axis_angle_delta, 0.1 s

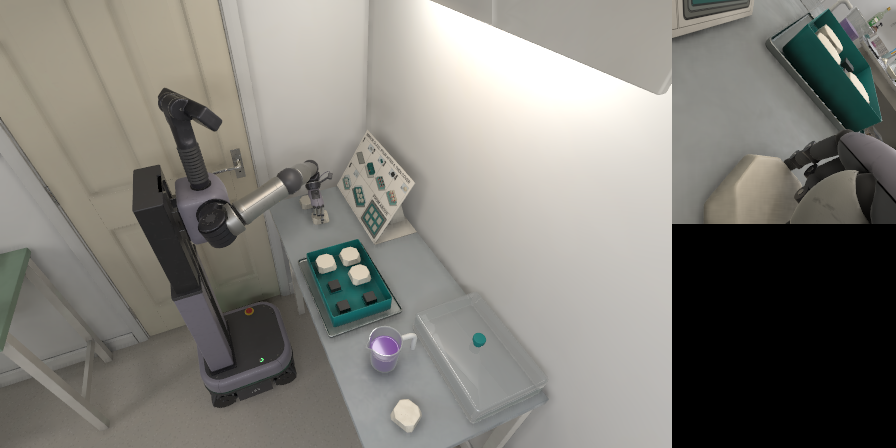R 472 51 24, 0 0 -100, -13 -99 0, 52, tips 12 -5 105, 12 82 105, 6 36 63, -8 34 56. Base. Camera 132 -1125 1099, 24 69 -68, 93 -36 -3

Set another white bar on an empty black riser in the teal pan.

position: 0.0 0.0 0.0; gripper: 4.3; thumb: 0.0 0.6 0.0; index: 0.0 -0.6 0.0; middle: 0.0 0.0 0.0; ring: 0.0 0.0 0.0
base: 0.0 0.0 0.0
